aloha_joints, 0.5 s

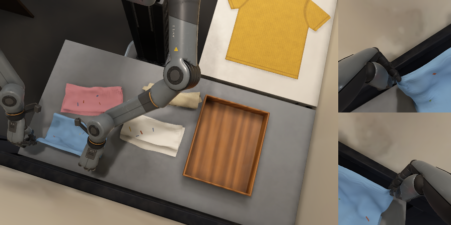R joints 64 55 -107 77 -2 -19 125, 684 -213 135, 17 17 -97, 99 -2 17, 0, tips 16 44 123, 24 51 125, 6 48 125, -13 48 121. L joints 62 33 -97 72 13 -38 106, 688 35 129, 17 -13 -98, -98 1 -17, 0, tips 11 -47 121, 23 -41 121, 6 -54 127, -13 -48 121. Torso joints 820. Base. Camera 603 350 1165, -19 -6 -98, -30 95 0
[1.087, 0.570, -1.687, 1.252, 0.223, -0.656, 1.859, 0.00, 0.011, -0.047, 0.121, 0.023, -0.041, 0.121, 0.006, -0.054, 0.127, -0.013, -0.048, 0.121, 1.122, 0.958, -1.863, 1.342, -0.032, -0.338, 2.189, 0.00, 0.016, 0.044, 0.123, 0.024, 0.051, 0.125, 0.006, 0.048, 0.125, -0.013, 0.048, 0.121, 0.820, 0.000, 0.000, 0.000]

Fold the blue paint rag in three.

[1.081, 0.559, -1.685, 1.228, 0.219, -0.646, 1.858, 0.00, 0.019, -0.066, 0.112, 0.023, -0.033, 0.117, 0.006, -0.041, 0.121, -0.013, -0.048, 0.121, 1.112, 0.950, -1.855, 1.325, -0.038, -0.334, 2.189, 0.01, 0.020, 0.069, 0.111, 0.023, 0.036, 0.117, 0.006, 0.039, 0.120, -0.013, 0.048, 0.121, 0.820, 0.000, 0.000, 0.000]
